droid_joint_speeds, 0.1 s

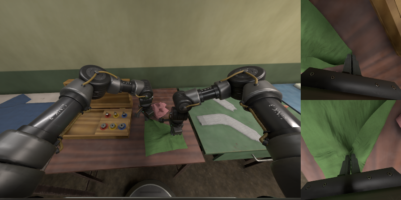R joints 91 18 -120 110 -62 -9 -98, 446 -144 14, 1 1 -100, 99 13 1, 6. L joints 91 -3 -122 72 -59 12 118, 551 27 16, -2 -2 -100, 77 64 -2, 2. Torso joints 753. Base. Head 0 45. Camera 131 0 631, 71 0 -71, 0 -100 0

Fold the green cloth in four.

[0.00, 0.00, 0.00, 0.00, 0.00, 0.00, 0.00, 0.95, 0.00, 0.00, 0.00, 0.00, 0.00, 0.00, 0.00, 1.00, 0.000, 0.000, 0.000, 0.00, 0.00, 0.00]
